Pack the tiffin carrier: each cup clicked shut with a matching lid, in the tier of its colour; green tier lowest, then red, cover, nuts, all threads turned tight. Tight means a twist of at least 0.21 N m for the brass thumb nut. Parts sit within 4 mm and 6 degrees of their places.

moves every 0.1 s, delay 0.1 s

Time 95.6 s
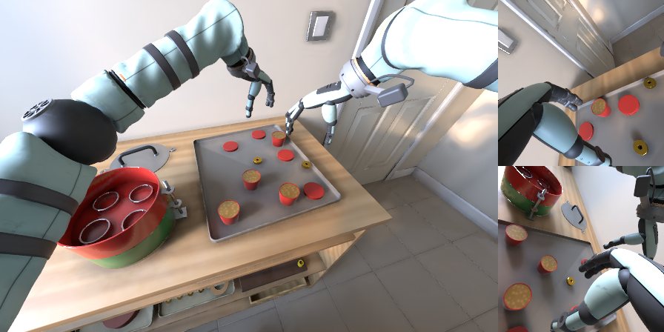C544 R531554330499600500413499549072t513497604i518582605m503581605e601521272 L506554363499600500431499428076t513505604i518416605m504416606e434533298 E504529

B506485469
B503493484
hold
hold
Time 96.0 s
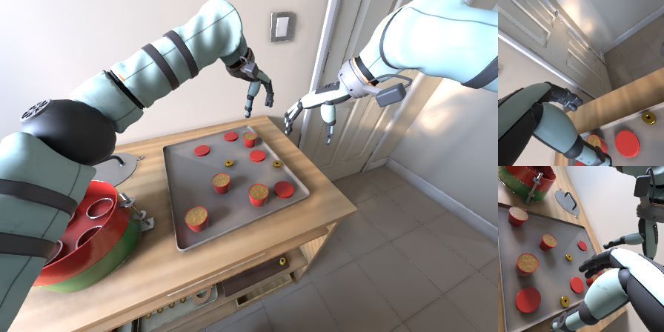C544 R530554330499600500413499549072t513497604i518582605m503581605e603521270 L505554363499600500431499428076t513505604i518416605m504416606e436533299 E504529

hold
hold
R503499500500500500500
hold
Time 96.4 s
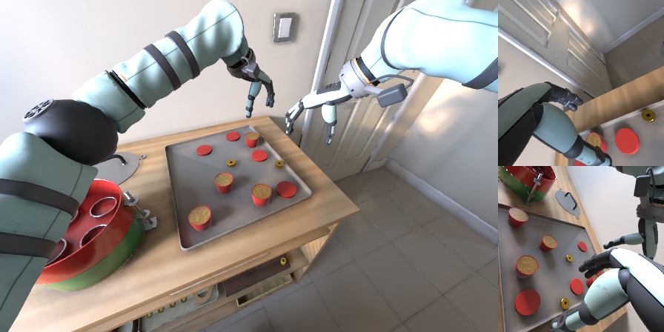C544 R531554330499600500413499549072t513497604i518582605m503581605e605521270 L506554363499600500431499428076t513505604i518416605m504416606e438533300 E504529

hold
R498498498
hold
Lt500498500i500501500
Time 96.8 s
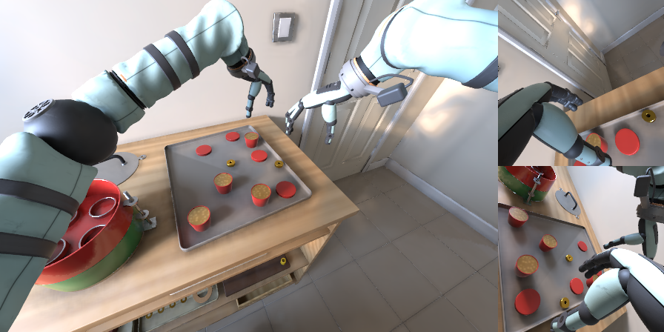C544 R531554330500600500413500549072t513497604i518582605m503581605e605521270 L506554363499600500431499428076t513505604i518416605m504416606e438533300 E504529

R498507499500501500500 L500507500500498500500t500495501i500503501m500501500
R496519499500502500500 L500519502500495500500t500499500i500501500m500500499
R494531499500504500500 L500531504500492500500t500495501i500502501m500501500
R492540499500505500500 L500540505500490500500t500486501i500508501m500504500
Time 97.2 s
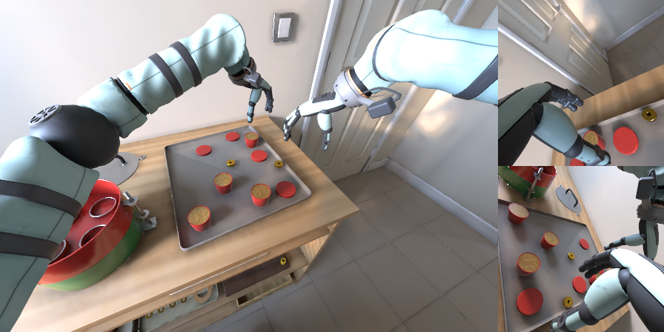C544 R530560330500600500414500551072t513497604i518582605m503581605e605523271 L506560364499600500435499424072t513502605i518418606m504417605e438535300 E504529

R491545499500505500500 L500545506500489500500t500501499i500500499m500502500
R491546499501505500500 L500547506501489499500t500505499i500498499
R492546499501506500500e496516509 L500546505501489499500m500499500
R492545499500506500500e494516510 L500545504500489500500
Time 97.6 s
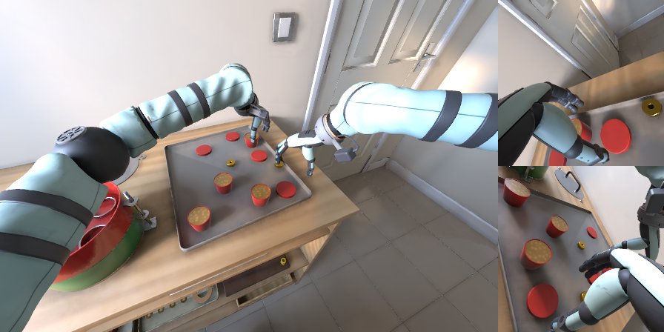C544 R526581330500600500418500557072t513497604i518582605m503581605e605530274 L507580368500600500448500415069t513500605i518419606m504419605e437544301 E504529

R494537499500504499500e494514509 L500538503500491500500
R497527498501503500500 L500528501501493500500t500501500
R499516498501502500500 L499515499501496500500
L499504498
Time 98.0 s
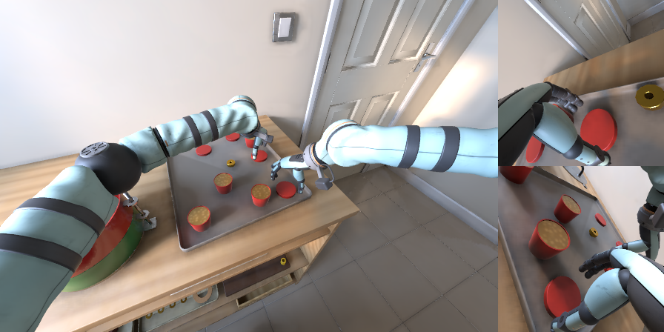C544 R525596330500600500422500562072t513497604i518582605m503581605e604535276 L507596369500600500459500409072t513503604i518419606m504418605e438552301 E504529

hold
hold
R499504499t500501500i500498500m500498500 L500503499t500499500m500501500
R500509499t500505500i500494500m500495500 L501508500t500495500i500504500m500505500
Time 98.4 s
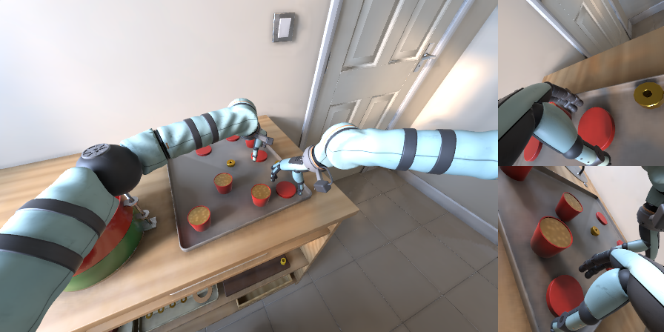C544 R525597330500600501422500563072t513497604i518581605m503581605e603536277 L507597369500600500459500409072t513503604i518419606m504418605e438553302 E504529

R500510499t500505500m500495500 L500509499
R500508499t500505500i500494500m500495500 L500508498t500495500i500504500m500505500
Rt499505500i500494500m500495500 L499504498t500495500i500504500m500505500
Rt500505500i500494500m500495500 Lt500495500i500504500m500505500
